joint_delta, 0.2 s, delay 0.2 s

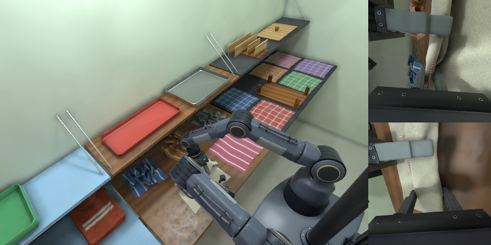R joints -23 80 -20 55 8 75 -76, 511 -24 34, -41 -1 -91, 91 1 -41, 57. L joints -6 78 8 116 -162 84 65, 514 63 40, 91 0 -40, -40 0 -91, 17. Torso joints 516. Base. Camera 80 439 1013, 55 -47 -69, -71 -69 -10

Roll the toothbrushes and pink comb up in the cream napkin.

R501501500498500501500494 L500500500500500500500496 B500500500
